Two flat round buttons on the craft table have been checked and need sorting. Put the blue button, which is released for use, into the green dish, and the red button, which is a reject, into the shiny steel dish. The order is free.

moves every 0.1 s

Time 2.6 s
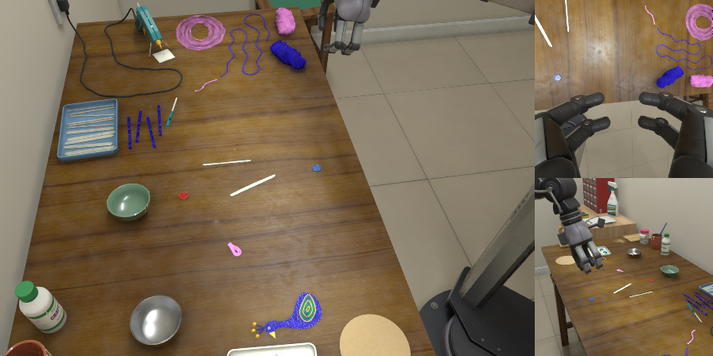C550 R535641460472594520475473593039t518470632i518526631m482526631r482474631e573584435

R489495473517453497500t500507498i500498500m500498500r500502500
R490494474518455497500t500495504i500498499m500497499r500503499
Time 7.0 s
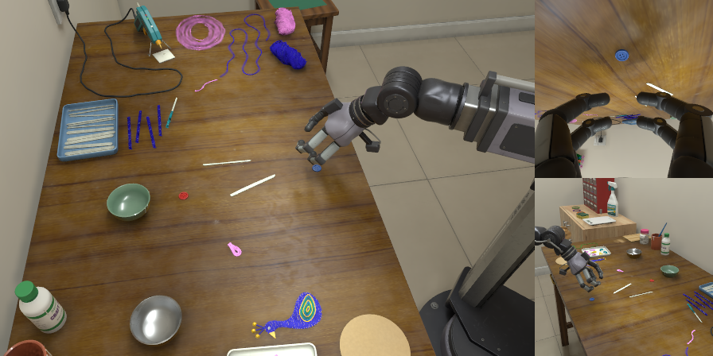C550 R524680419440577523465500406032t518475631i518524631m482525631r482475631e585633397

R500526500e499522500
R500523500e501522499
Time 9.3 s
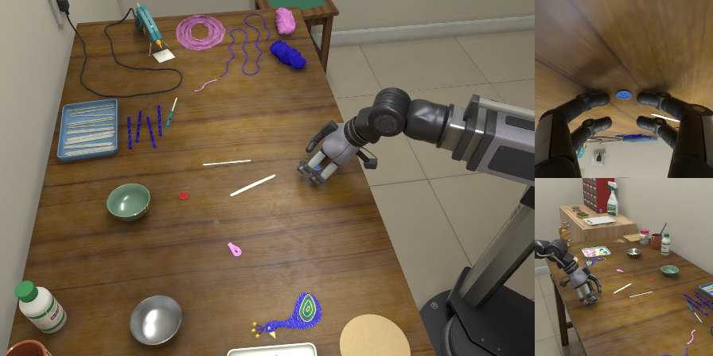C550 R527695419446582520465499406032t518476631i518524630m482525631r482475631e583645398

hold
R500500500
Rt500505500i500495500m500494500r500506500
Rt500511500i500489500m500489500r500511500
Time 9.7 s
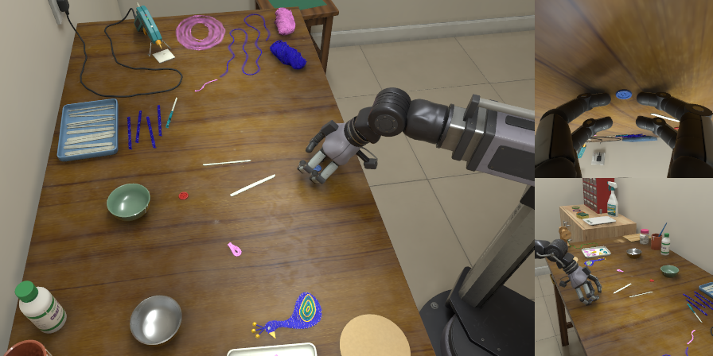C550 R527695419446582520465499406027t518478631i518522630m482522631r482478631e583645398

Rt500511500i500488500m500488500r500512500
Rt500509500i500493500m500495500r500505500
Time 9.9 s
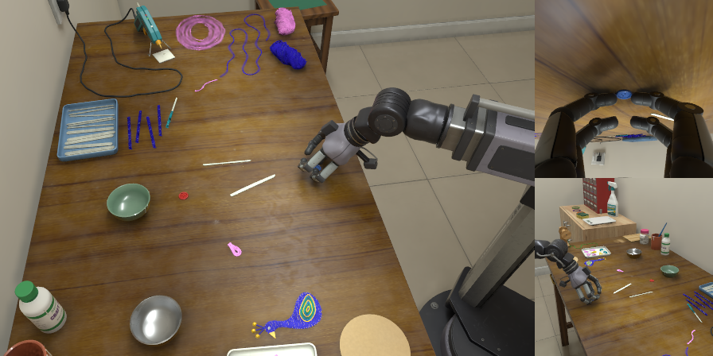C550 R527695419446582520465499406016t518485631i518517631m482514631r482486631e583645398

Rt500496500i500499500m500495500r500505500
Rt500496498i500496498m500498498r500502498
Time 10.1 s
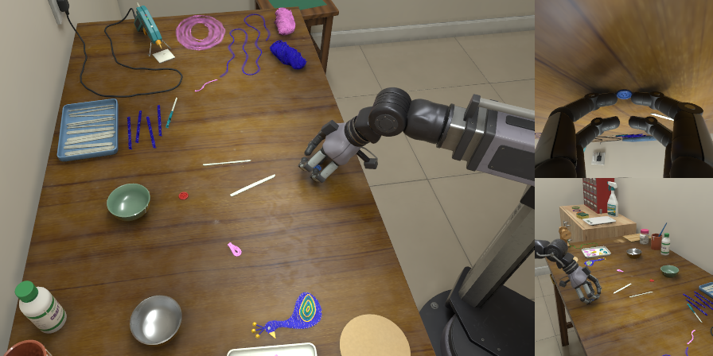C550 R527695419446582520465499406016t518484631i518516631m482513631r482487631e583645398

Rt500499498i500493497m500495497r500505497
Rt500503498i500492497m500494497r500506497
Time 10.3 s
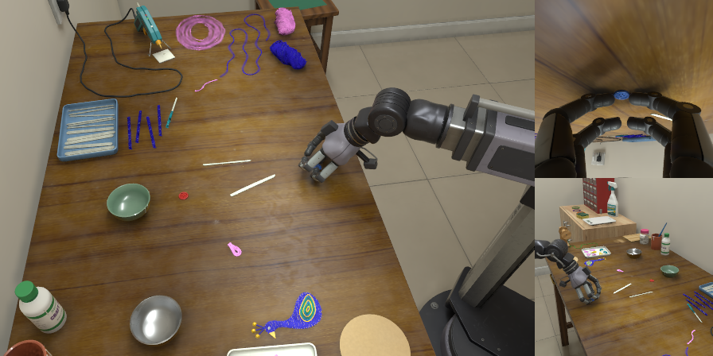C550 R527695419446582520465499406016t518482630i518514630m482510629r482490629e583645398

R500498500501500501500t500503499i500495498m500497499r500503499
R500496500502500503500t500503500i500497500m500500501r500500501
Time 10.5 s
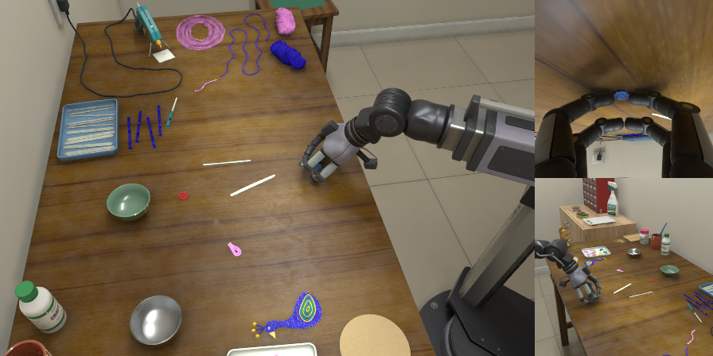C550 R527695419445581521465500406016t518482630i518514630m482508628r482492628e584645398

R498493500502500505500t500503499i500497499
R494491502503500507500
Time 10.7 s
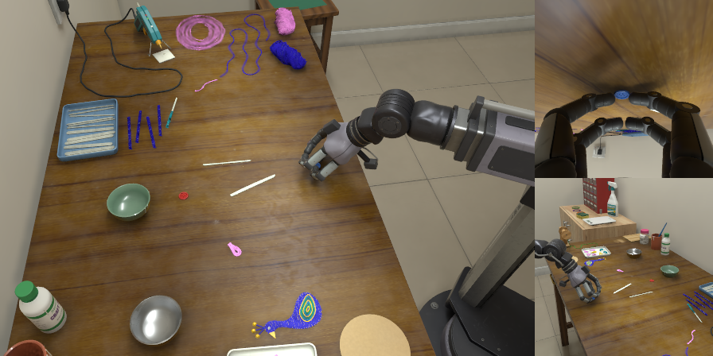C550 R526693419441578522465500406015t518482631i518514631m482509629r482491629e585645397

R492490503503500507500i500496498
R492491503502500507500t500504499i500494498m500498500r500502500
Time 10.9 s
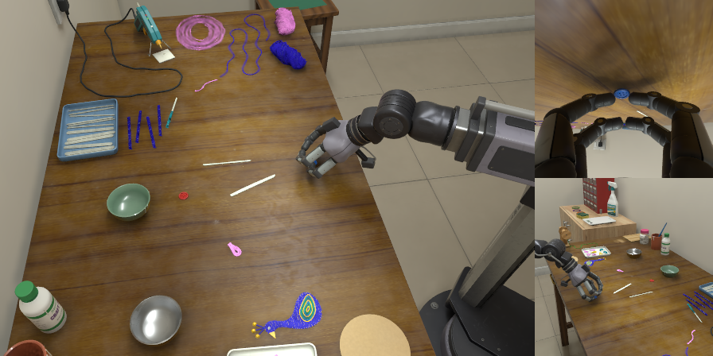C550 R524691420438575524465500406015t518482630i518514631m482509629r482491629e585645397

R494493502502500505500
hold
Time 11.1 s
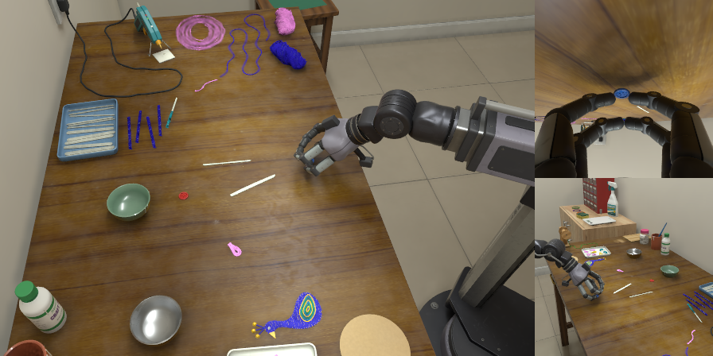C550 R523689420435572525465500406015t518483631i518514631m482508629r482492629e586645397

hold
R500500501
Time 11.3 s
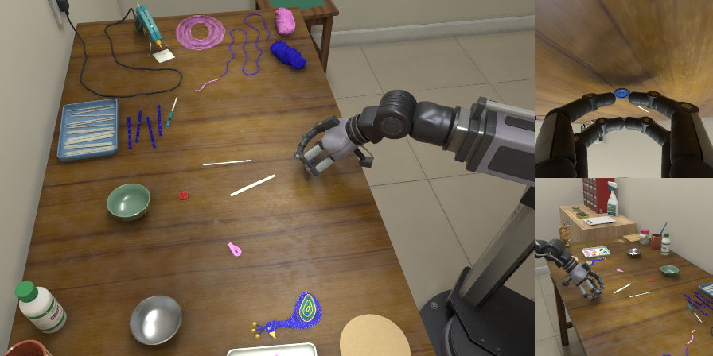C550 R523689420435572525465500406015t518483631i518514631m482508629r482492629e586645396

hold
R497499499500500501500
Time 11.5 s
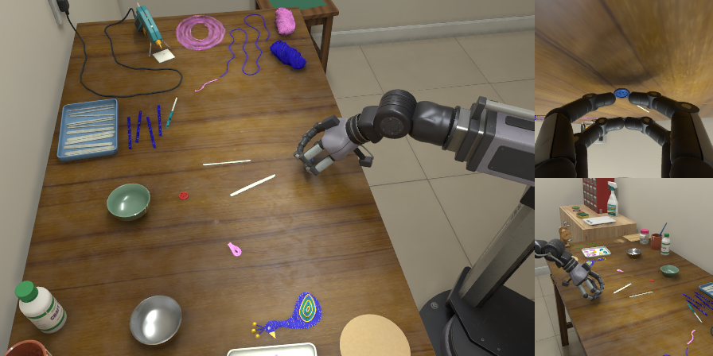C550 R522689421435572525465500406015t518483631i518514631m482508629r482492629e586645397

R491497496500499502500
R482496493501498503500
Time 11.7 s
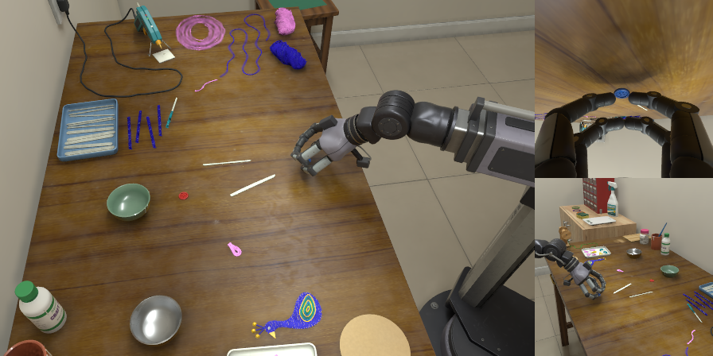C550 R520689419434571524466500406015t518483631i518514631m482508629r482492629e585645396

R472495491501497504500
R463496488501496503500
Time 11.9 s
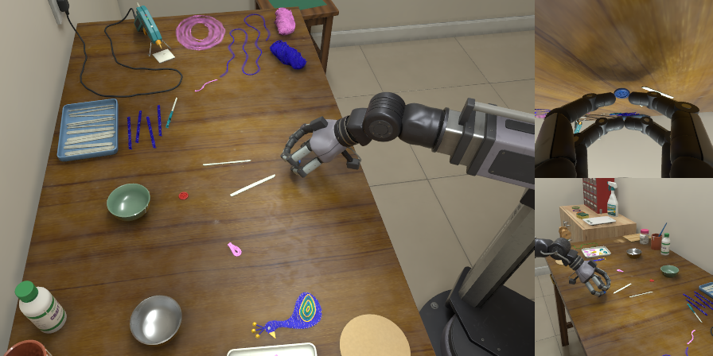C550 R513687417431569523468500405015t518483631i518514631m482508629r482492629e581645395

R457498485500495501500
R453499485500495501500
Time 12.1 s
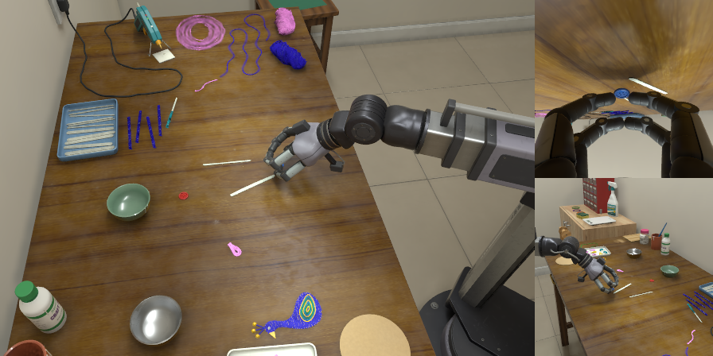C550 R503687414430569521471500404015t518483631i518514631m482508629r482492629e572645394

R452499484500495500500
R452500484500495500500
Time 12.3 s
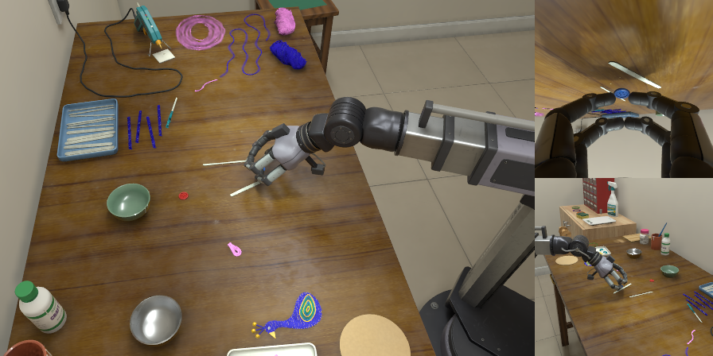C550 R492687410430569518475500403015t518483631i518514631m482508629r482492629e563645393

R452500484500496500500
R453499484500496501500
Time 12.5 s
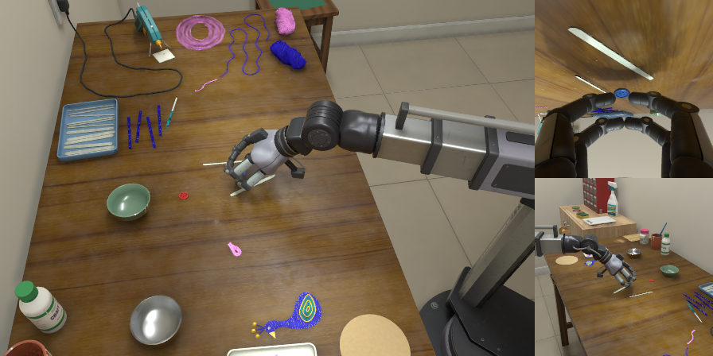C550 R482687406429569516478500403015t518483631i518514631m482508629r482492629e552645391

R453497484500496502500
R453495484500496503500
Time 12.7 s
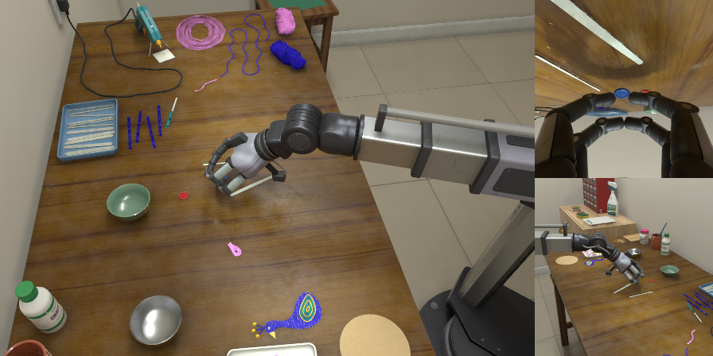C550 R471686403427567514481500402015t518483631i518514631m482508629r482492629e543645390

R452493484501496505500
R454493485501497505500
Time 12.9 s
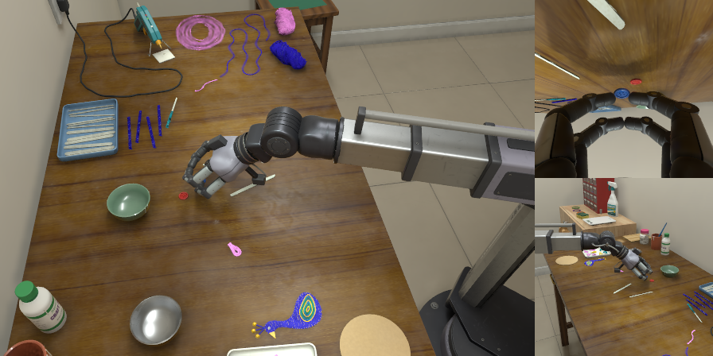C550 R461685399425565513483500401015t518483631i518514631m482508629r482492629e534645388

R453494484500497504500
R451496484500497503500
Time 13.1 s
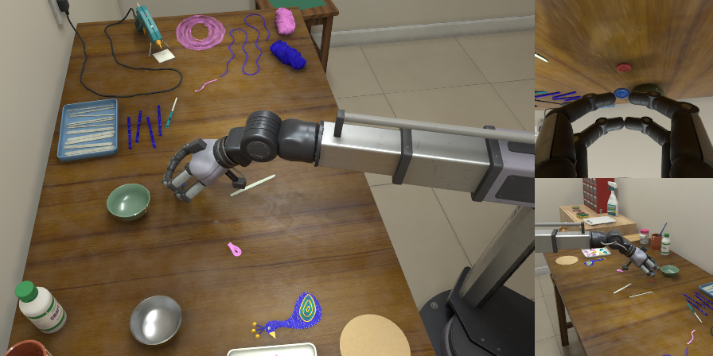C550 R451684396423563511485500401015t518483631i518514631m482508629r482492629e525645386

R452498484500497501500
R454500484500497500500
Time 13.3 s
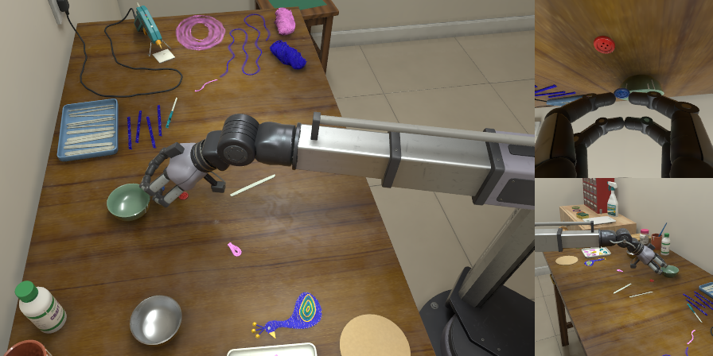C550 R440683392423563510487500401015t518483631i518514631m482508629r482492629e515645383

R457500486500497500500
R466503489500498498500
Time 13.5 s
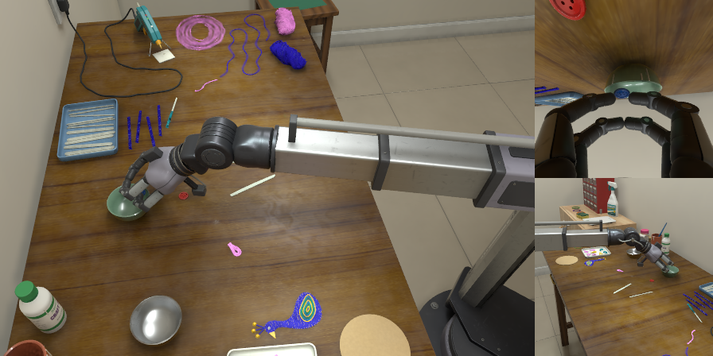C550 R431684389423563508489500401015t518483631i518514631m482508629r482492629e506645382

R476507492499499496500
R486507496499499496500
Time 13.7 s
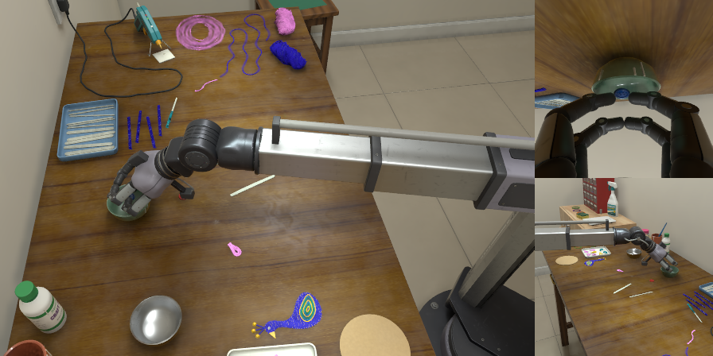C550 R427686388425566507490500401015t518483631i518514631m482508629r482492629e499645381

R493505498500499497500
R498503499500500498500
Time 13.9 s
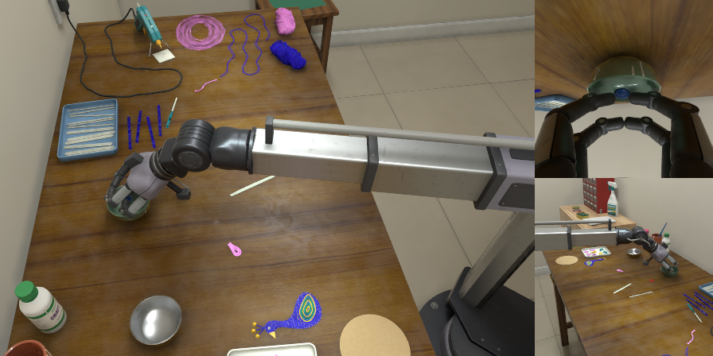C550 R426686387427567507490500400015t518483631i518514631m482508629r482492629e496645380

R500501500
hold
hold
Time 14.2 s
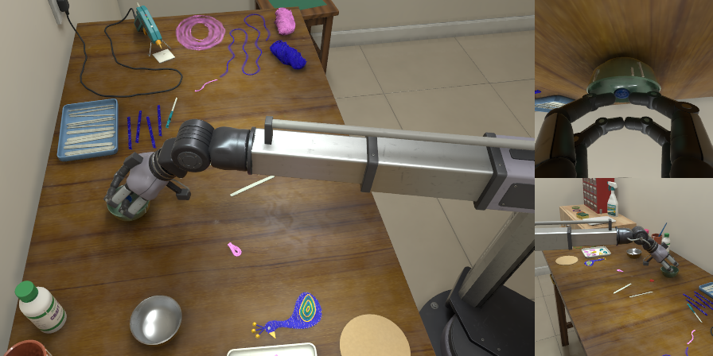C550 R426687387427568507490500400015t518483631i518514631m482508629r482492629e496645380

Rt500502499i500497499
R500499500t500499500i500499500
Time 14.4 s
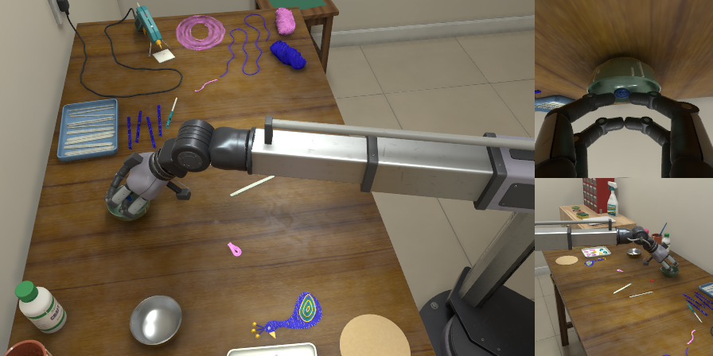C550 R426687387427568507490500400015t518483631i518514632m482508629r482492629e496645380

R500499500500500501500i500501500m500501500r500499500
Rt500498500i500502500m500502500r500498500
